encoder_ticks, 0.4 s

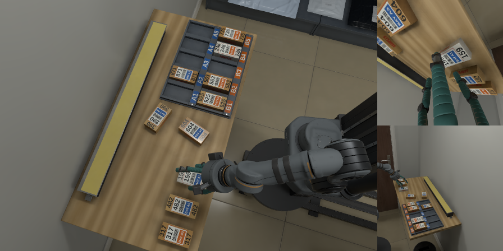R joints -85 72 9 110 -36 36 124, 530 192 15, 56 -11 -82, -81 16 -57, 80. Torso joints 607. Camera 516 374 1028, 3 -34 -94, -99 -10 0
1078,2871,2152,3304,1643,2458,3461,80,607

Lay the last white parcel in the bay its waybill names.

1056,2899,2183,3337,1609,2390,3534,80,607
